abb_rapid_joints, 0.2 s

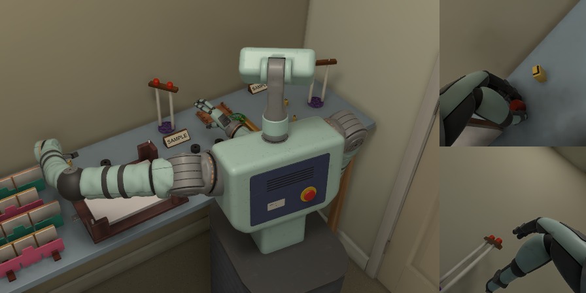R joints 21 15 -43 119 -38 -36 61, 472 33 169, 85 35 -39, 30 28 91, 81, tips 13 -10 103, 18 89 104, 3 90 105. L joints 45 76 -52 64 94 -41 21, 559 560 12, 0 0 -100, -98 -18 0, 18, tips 13 -22 105, 20 -52 105, 5 -54 105. Torso joints 252. Base. Camera -805 519 1221, 69 -30 -66, -39 -92 0
T_ROB_R: MoveAbsJ [20.9,14.5,-42.6,119.4,-38.1,-36.5,60.5], vmax, fine, tool0;
T_ROB_R: g_MoveTo 80.6;
T_ROB_R: Set_thumb [12.6,-10.4,103.3];
T_ROB_R: Set_index [17.8,89.0,104.3];
T_ROB_R: Set_middle [3.4,89.7,105.3];
T_ROB_L: MoveAbsJ [44.7,75.8,-52.4,63.9,93.7,-40.9,20.8], vmax, fine, tool0;
T_ROB_L: g_MoveTo 17.8;
T_ROB_L: Set_thumb [12.9,-22.4,104.7];
T_ROB_L: Set_index [20.1,-51.9,105.3];
T_ROB_L: Set_middle [5.4,-53.5,105.5];
Set_torso [251.7];
Set_base [0.0,0.0,0.0];

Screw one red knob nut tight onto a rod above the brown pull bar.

T_ROB_R: Set_thumb [12.6,-10.3,103.3];
T_ROB_R: Set_middle [3.4,89.6,105.3];
T_ROB_L: MoveAbsJ [44.7,75.7,-52.4,63.8,93.6,-40.8,20.7], vmax, fine, tool0;
T_ROB_L: g_MoveTo 3.3;
T_ROB_L: Set_thumb [12.9,-21.2,104.6];
T_ROB_L: Set_index [20.1,-47.0,105.3];
T_ROB_L: Set_middle [5.4,-55.0,105.3];
